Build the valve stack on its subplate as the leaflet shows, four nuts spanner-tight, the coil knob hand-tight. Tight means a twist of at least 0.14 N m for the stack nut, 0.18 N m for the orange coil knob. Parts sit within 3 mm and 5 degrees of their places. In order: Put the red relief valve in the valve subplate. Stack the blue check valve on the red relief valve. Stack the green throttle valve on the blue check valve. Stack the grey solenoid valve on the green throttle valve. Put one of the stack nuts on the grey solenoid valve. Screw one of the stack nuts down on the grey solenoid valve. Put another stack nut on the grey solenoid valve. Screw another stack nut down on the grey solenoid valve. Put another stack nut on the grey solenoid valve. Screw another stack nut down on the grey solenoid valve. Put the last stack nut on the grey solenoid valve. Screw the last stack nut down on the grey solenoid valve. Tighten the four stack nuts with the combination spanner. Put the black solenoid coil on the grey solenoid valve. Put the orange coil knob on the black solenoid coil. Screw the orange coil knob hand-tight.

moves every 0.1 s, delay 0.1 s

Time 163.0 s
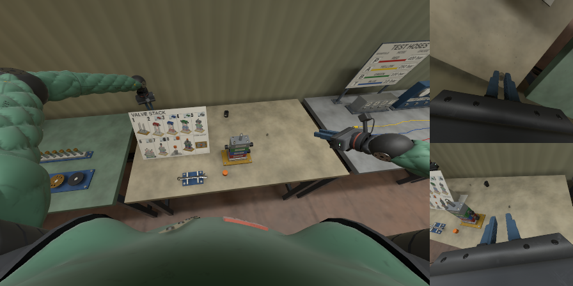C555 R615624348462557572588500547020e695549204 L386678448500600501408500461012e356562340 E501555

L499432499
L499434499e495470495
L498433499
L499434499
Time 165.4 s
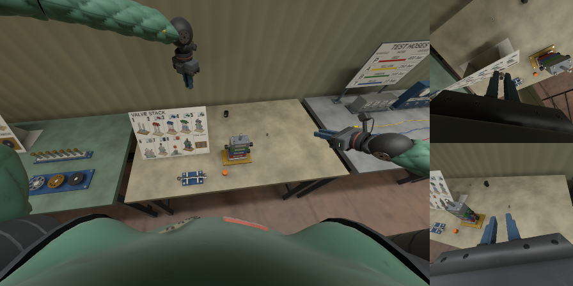C555 R614624349462557572588500547020e694549205 L474605402500600500586500450012e371505343 E501555

L558498468500457499500e551483520
L557499469500458499500e553484518
L556498469500458499500e556483516
L556499469500458499500
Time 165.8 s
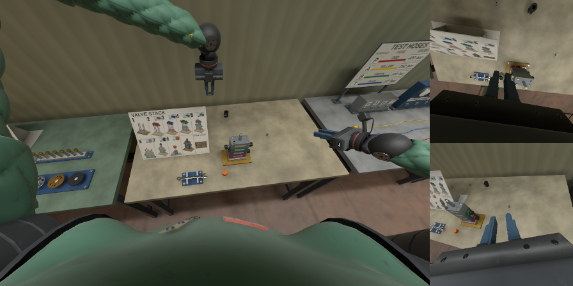C555 R614624349462557572588500547020e694549205 L499605389500600500600500510012e390497350 E501555

L557499468500457500500
L557499468500457500500
L555501470500458499500e567485505
L550516472500462499500
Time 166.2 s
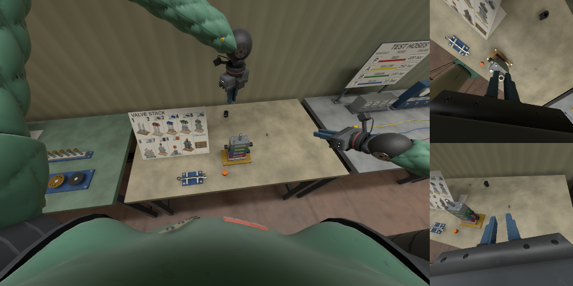C555 R614624349462557572588500547020e693550205 L523605376499600500576500565012e414488354 E501555

L542532476500468499500
L528549484500478499500
L515558492500488499500
L505561496500495499500
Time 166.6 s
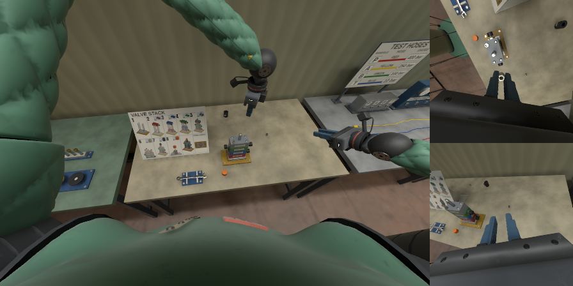C555 R613624349462557572588500547020e693550206 L541617367500600500539500592012e438488356 E501555

L500557498
L499543498501499500500
L499526498
L499511498
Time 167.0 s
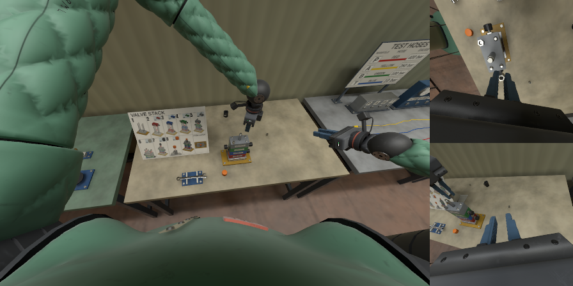C555 R613624349462558572588500547020e693550205 L543641366500600500534500594012e449500361 E501555

L499503498
hold
hold
hold
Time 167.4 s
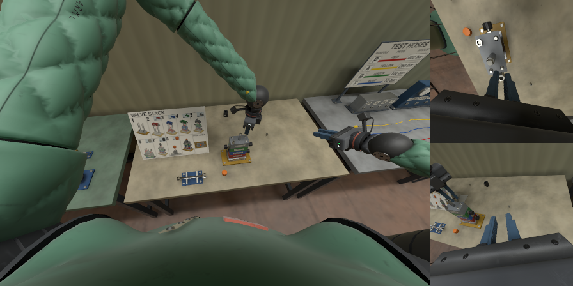C555 R613623349462557572588500547020e693550205 L543645366500600500534500594012e450502362 E501555

hold
hold
hold
hold
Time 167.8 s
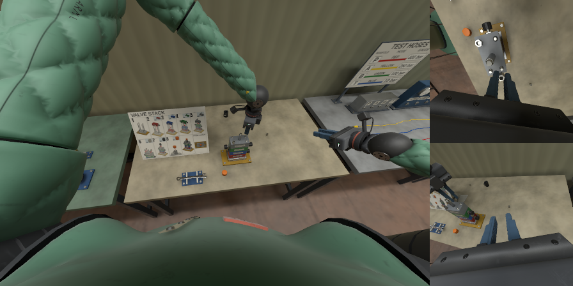C555 R613624349462557572588500547020e693550205 L543645366500600500534500594012e450502362 E501555

L498506500
L498514501
L498515500
L499510499
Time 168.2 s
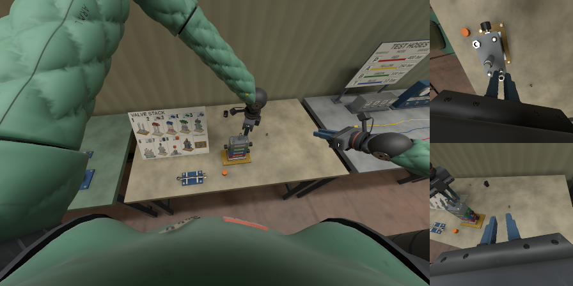C555 R613624349462557572588500547020e693550205 L542649367500600500534500594012e451505363 E501555

L499506499
L499503498
L499503498
L499502499
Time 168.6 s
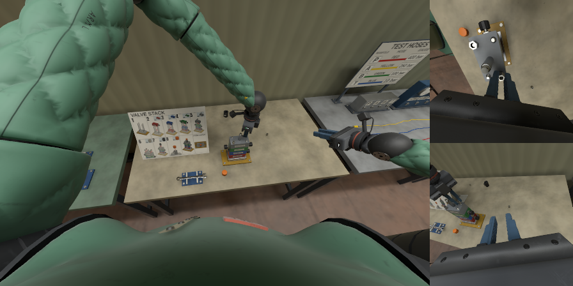C555 R613624349462557572588500547020e693550205 L542652366500600500534500594012e452507363 E501555

L499501499
hold
hold
L499500499500523500500
L499499499500547500500e492518506
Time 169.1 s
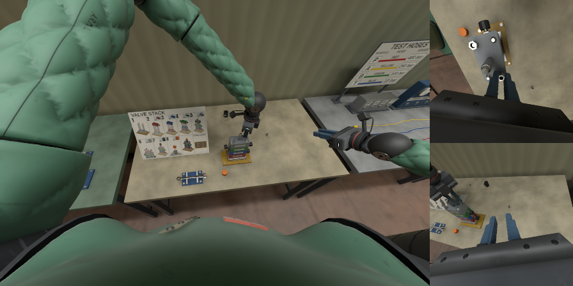C555 R613624349462557572588500547020e693550205 L542652367500600500534500594012e452508364 E501555

L499499499500558500500
L499499499500558500500
L499499499500557500500e493519506
L499499499500556500500
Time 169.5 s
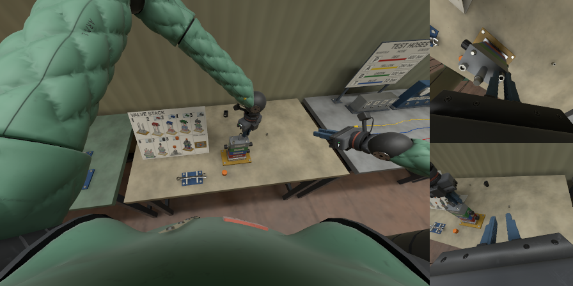C555 R613623349462557572588500547020e693550205 L542652367500600500589500546012e447513365 E501555

L499499499500557500500
L499499499500556500500e496516504
L499499499500556500500
L499499499500557500500
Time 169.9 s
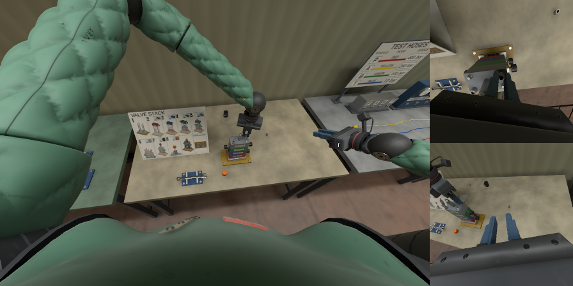C555 R613624349462557572588500547020e693550205 L543652367500600500594500466012e443518367 E501555

L499499499500557500500e498514503
L498499499500558500500
L498499499500557500500
L498499499500557500500e500511502
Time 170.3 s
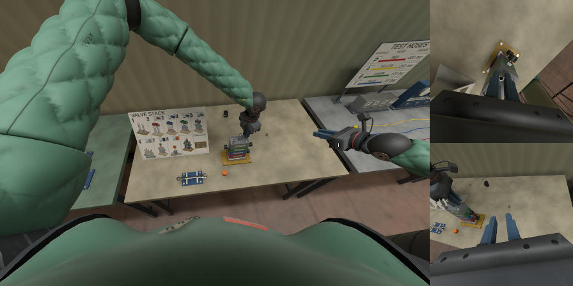C555 R613624349462557572588500547020e693550205 L543653367500600500537500407012e441522368 E501555

L498499499500558500500
L498499499500558500500
L498499499501558500500e501511502
L498498499501557500500
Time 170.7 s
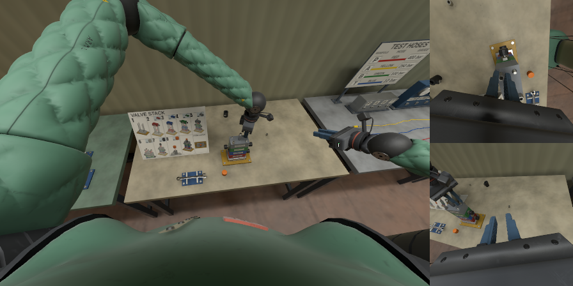C555 R613624349462557572588500547020e693550205 L543652366500600500456500410012e438525369 E501555

L498498499500556501500
L498498500500556501500e503507501
L498498500501557500500
L498498500501557500500
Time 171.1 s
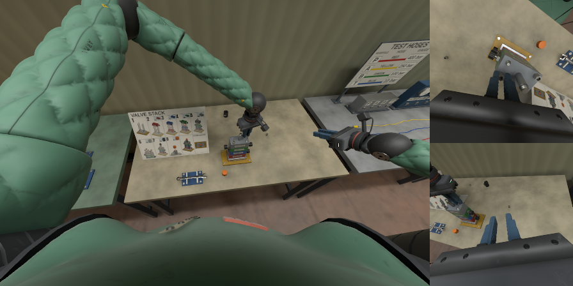C555 R613624349462557572588500547020e693550205 L543652366500600500404500472012e437527369 E501555

L498498500500558500500e502507501
L498498500500556500500
L498498500501557500500
L498498500501557500500e504506501
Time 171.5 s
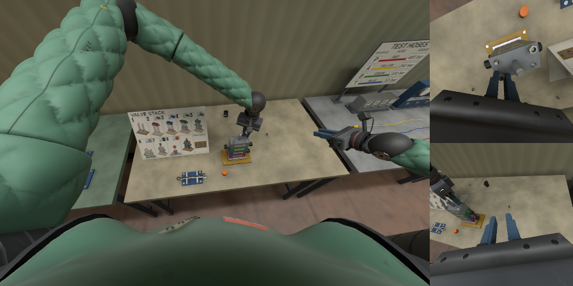C555 R613623349462557572588500547020e693550205 L543652366500600500415500553012e436528369 E501555

L498498500501557500500
L499498500501553500500
L499498500501533500500
L499498500500512500500
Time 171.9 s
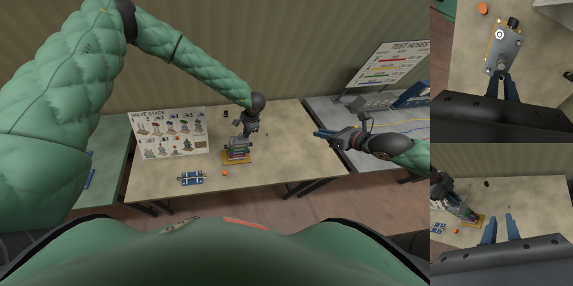C555 R613623349462557572588500547020e693550205 L542652366500600500480500598012e435530369 E501555

hold
L499498500501500500500
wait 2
L499498500500500500510
L499497500500499500508
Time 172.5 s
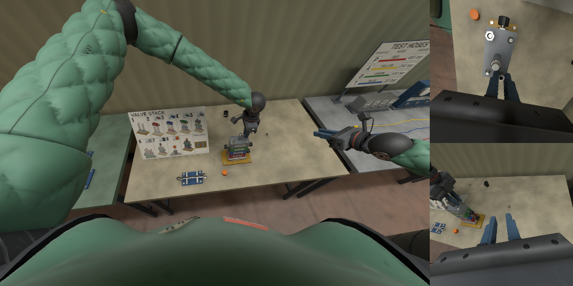C555 R613623349462557572588500547020e693550205 L542652366500600500491500600012e435530369 E501555

L500497500501493500500
L500497499501485500500
L499498498500470500500e508499500
L499498498500454500500
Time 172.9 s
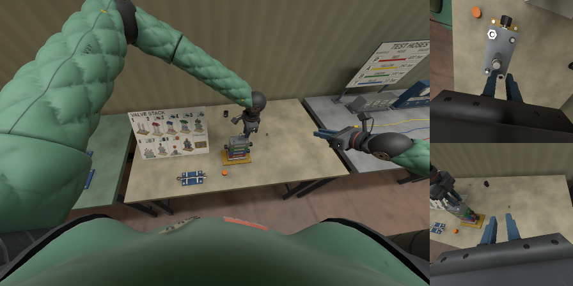C555 R613623349462557572588500547020e693550205 L543652367500600500482500598020e435530369 E501555

L499498499500446500500
L499499498500444500500
L498499499500445500500e508500500
L499499499500445499500
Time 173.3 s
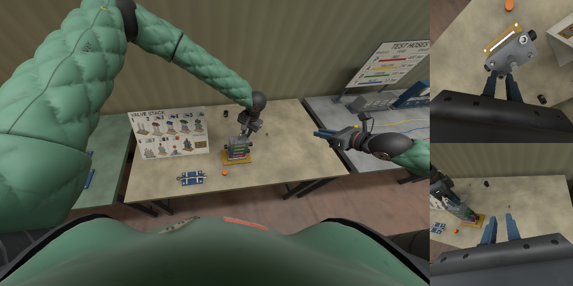C555 R613623349462557572588500547020e693549205 L543652367500600500420500560020e436528369 E501555

L499499499501444499500
L499499498500444500500e506502501
L499498499500444500500
L499498499500444500500e508499500
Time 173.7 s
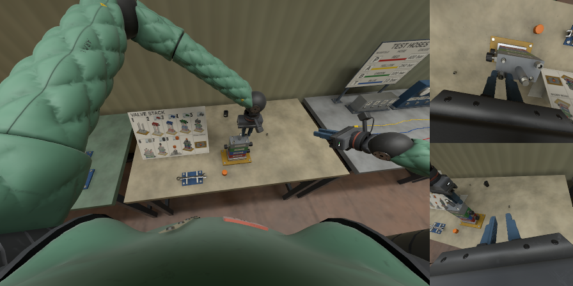C555 R613623349462557572588500547020e693550205 L543652366500600500401500485020e437527369 E501555

L499499499500444500500
L499498499500444500500e507499500
L499498499500444500500
L499499499501445500500e508499500
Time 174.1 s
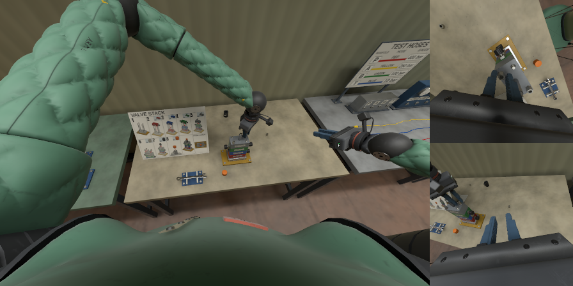C555 R613624349462557572588500547020e693550205 L543652366500600500444500417020e438525368 E501555

L498499499501444500500e510496499
L499498499500444499500
L499498499500445499500
L499499499500445500500e511496499
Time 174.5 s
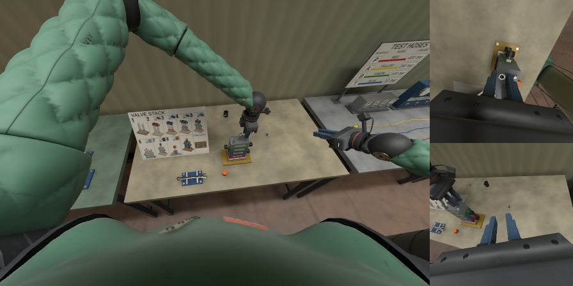C555 R613624349462557572588500547020e693550205 L543652367500600500522500403020e440522368 E501555

L499499499500445500500
L499498498500445500500
L499498498500444500500
L499498499500444500500e513494498
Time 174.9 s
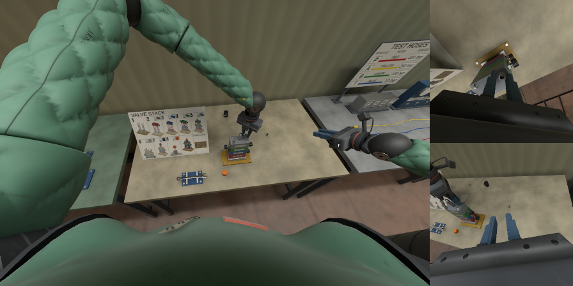C555 R613624349462557572588500547020e693550205 L543652366500600500586500448020e443518367 E501555

L498499499500444500500
L499499499500444500500
L499499499500445500500
L499498499500462500500
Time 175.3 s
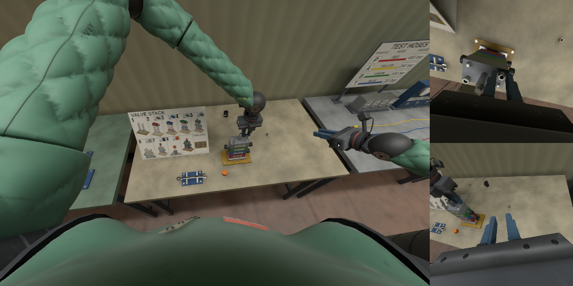C555 R613624349462557572588500547020e693550205 L543652366500600500596500527020e446514366 E501555

L499498499500484500500
hold
hold
L499499499500500500480
hold
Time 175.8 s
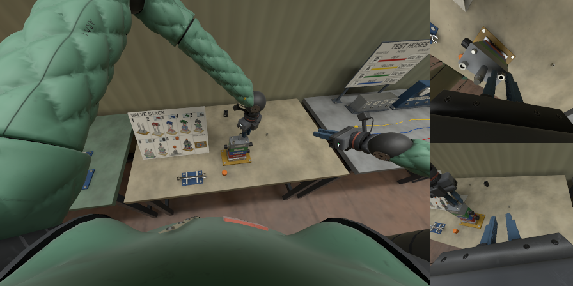C555 R613623349462557572588500547020e693550205 L543652367500600500582500558020e448512365 E501555

hold
hold
hold
L499498499501505500500
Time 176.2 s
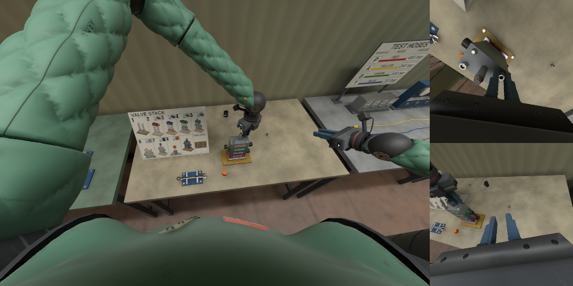C555 R613623349462557572588500547020e693550205 L543652367500600500582500558012e448512365 E501555

L499498499501511500500
L499498499500527500500
L499498498500544500500e496514504
L499498498500552500500
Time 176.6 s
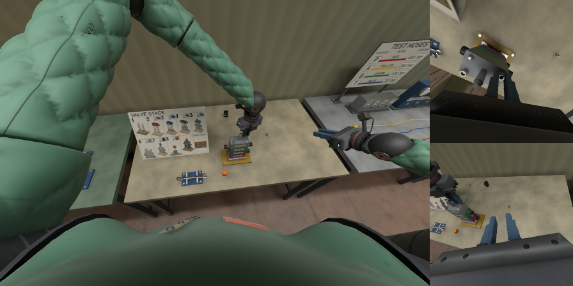C555 R613624349462557572588500547020e693550205 L543652367500600500595500533012e447513366 E501555

L499498498500555500500
L499498498500556500500e495516504
L498498498500556500500
L498498498500556500500e498513503
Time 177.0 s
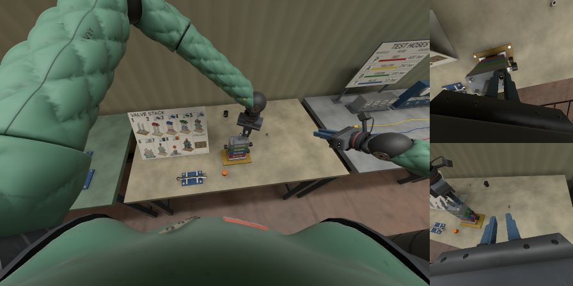C555 R613623348462557572588500547020e693549204 L543652366500600500589500454012e443517367 E501555

L498498499500555500500
L498498499500556500500
L498498499500556500500e497514503
L498498499500556500500
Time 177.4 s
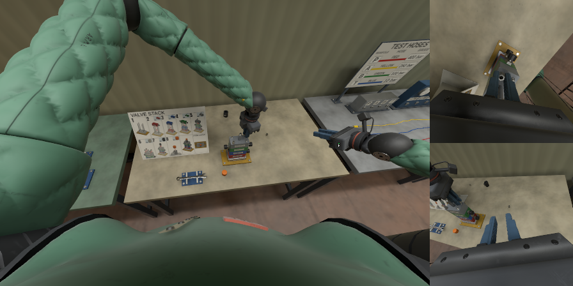C555 R613624349462557572588500547020e693550205 L543652366500600500527500404012e440521368 E501555

L498498499500555501500e501510502
L497498499500556501500
L498499500500554500500e500510502
L497499500500556500500
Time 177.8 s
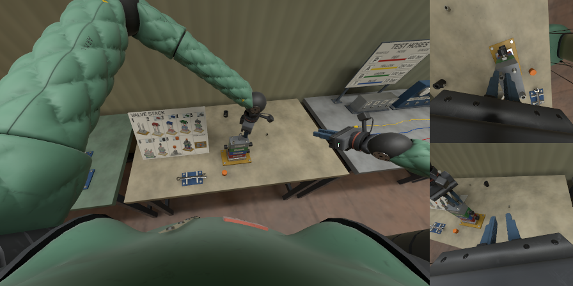C555 R613624349462557572588500547020e693550205 L543652366500600500449500414012e438524368 E501555

L498499500500556500500
L498499500501555501500e504507501
L498499500501556500500
L498499500500556500500
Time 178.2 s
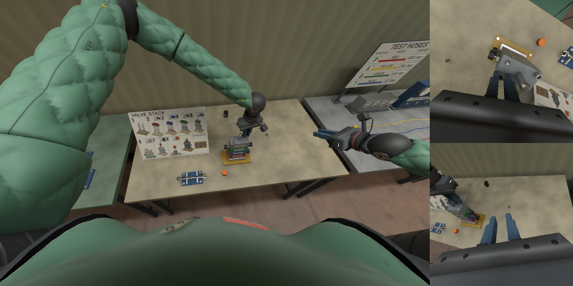C555 R613624349462557572588500547020e693550205 L543652366500600500402500478012e437527369 E501555

L498499500500556500500e504507501
L498499500501555500500
L499499500501555500500
L499499500501555500500
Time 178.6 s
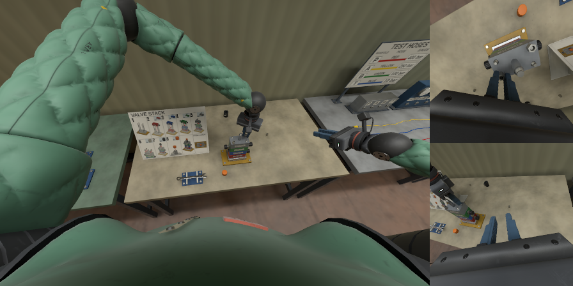C555 R613624349462557572588500547020e693550205 L543652366500600500417500556012e436528369 E501555

L499499500501555500500e504506501
L499499500501556500500
L499499500500542500500
L499499500500519500500
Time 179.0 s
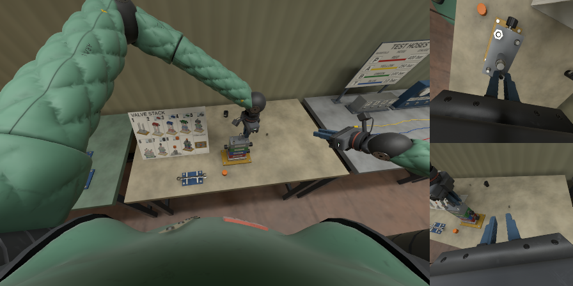C555 R613624349462557572588500547020e693550205 L543652366500600500482500598012e435530369 E501555

L499498500501504500500
hold
L499498500501500500510
L499498500500500500508
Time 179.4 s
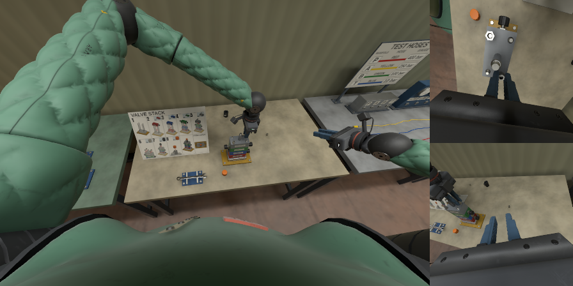C555 R613624349462557572588500547020e693550205 L543652366500600500491500600012e435530369 E501555

hold
L499499499
hold
L499499498501496500500
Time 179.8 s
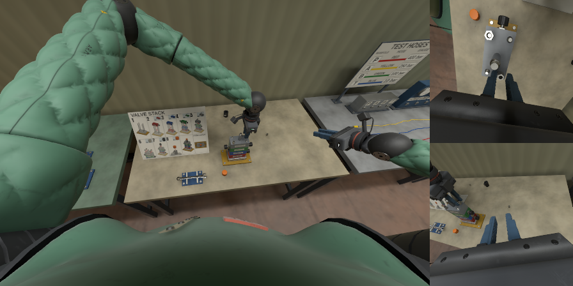C555 R613624349462557572588500547020e693550205 L543652367500600500491500600020e435530369 E501555

L499498498501490500500
L499498499500477500500e507500500
L499498499500460500500
L499499499500448500500
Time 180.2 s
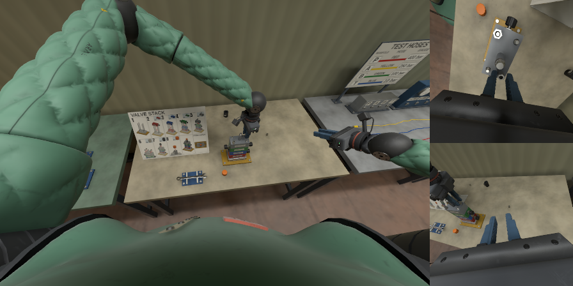C555 R613623349462557572588500547020e693549205 L543652367500600500467500594020e435529369 E501555

L499499499500445499500
L499499499500445499500e505502501
L499498499500444500500
L499498499500444500500e509499500
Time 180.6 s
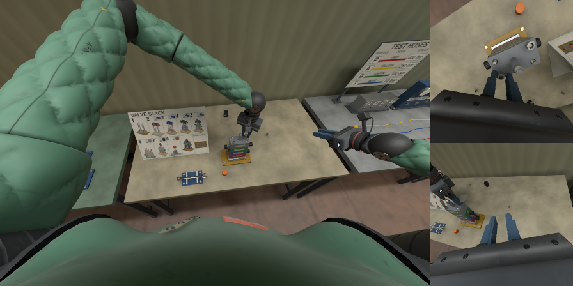C555 R613624349462557572588500547020e693550205 L543653367500600500409500542020e436529369 E501555

L499500498500444500500
L499499498500445500500
L499498499500445500500e507500500
L498498499501444500500
